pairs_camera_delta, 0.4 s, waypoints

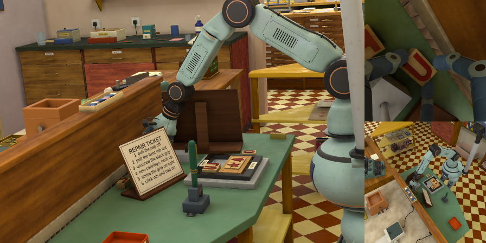R -103 102 1979, -39 82 42, -8 -49 87, 41, tips 0 -33 147, 17 10 143, -27 20 146. Base. Camera 650, -8 -96 -26

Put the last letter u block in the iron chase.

position x=-1 y=-42 z=-17 rotation rx=+1.7 ry=-3.2 rz=-2.0 grip=-14 thumb thumb_x=+0 thumb_y=+9 thumb_z=-3 index index_x=+0 index_y=+0 index_z=-1 middle middle_x=+8 middle_y=-13 middle_z=-4
